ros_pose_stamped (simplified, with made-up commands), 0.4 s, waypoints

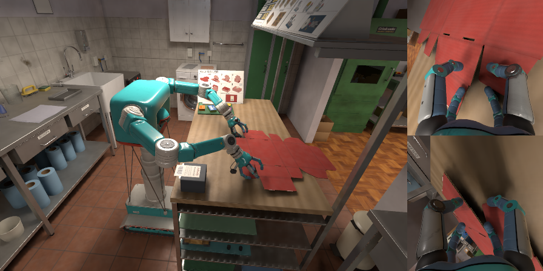R 677 -361 37, 71 -13 -70, -8 96 -26, 57, tips 0 -37 123, 37 0 123, 0 33 122, -36 0 123. L 639 13 35, 65 -28 -71, -36 -93 3, 59, tips 0 35 123, 36 0 123, 0 -37 123, -35 0 124. Base. Camera 479 -1111 688, -7 85 -52, 100 10 3
right_pose: {position: {x: 0.6767, y: -0.3614, z: 0.0369}, orientation: {x: -0.086, y: 0.917, z: -0.105, w: 0.375}}
right_gripper: {position: 0.0567}
right_thumb: {thumb_x: 0.0000, thumb_y: -0.0366, thumb_z: 0.1228}
right_index: {index_x: 0.0366, index_y: 0.0000, index_z: 0.1235}
right_middle: {middle_x: 0.0000, middle_y: 0.0334, middle_z: 0.1224}
right_ring: {ring_x: -0.0365, ring_y: 0.0000, ring_z: 0.1232}
left_pose: {position: {x: 0.6389, y: 0.0131, z: 0.0349}, orientation: {x: 0.909, y: -0.164, z: 0.374, w: 0.085}}
left_gripper: {position: 0.0592}
left_thumb: {thumb_x: 0.0000, thumb_y: 0.0353, thumb_z: 0.1226}
left_index: {index_x: 0.0364, index_y: 0.0000, index_z: 0.1232}
left_middle: {middle_x: 0.0000, middle_y: -0.0373, middle_z: 0.1233}
left_ring: {ring_x: -0.0350, ring_y: 0.0000, ring_z: 0.1238}
base: {forward: 0.0000, left: 0.0000, turn_left: 0.000}

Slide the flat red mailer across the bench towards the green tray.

right_pose: {position: {x: 0.6215, y: -0.3111, z: 0.0305}, orientation: {x: -0.074, y: 0.925, z: -0.100, w: 0.359}}
right_gripper: {position: 0.0626}
right_thumb: {thumb_x: 0.0000, thumb_y: -0.0368, thumb_z: 0.1229}
right_index: {index_x: 0.0370, index_y: 0.0000, index_z: 0.1231}
right_middle: {middle_x: 0.0000, middle_y: 0.0393, middle_z: 0.1234}
right_ring: {ring_x: -0.0364, ring_y: 0.0000, ring_z: 0.1233}
left_pose: {position: {x: 0.5924, y: 0.0551, z: 0.0258}, orientation: {x: 0.926, y: -0.132, z: 0.352, w: 0.037}}
left_gripper: {position: 0.0601}
left_thumb: {thumb_x: 0.0000, thumb_y: 0.0375, thumb_z: 0.1235}
left_index: {index_x: 0.0368, index_y: 0.0000, index_z: 0.1232}
left_middle: {middle_x: 0.0000, middle_y: -0.0369, middle_z: 0.1234}
left_ring: {ring_x: -0.0483, ring_y: 0.0000, ring_z: 0.1247}
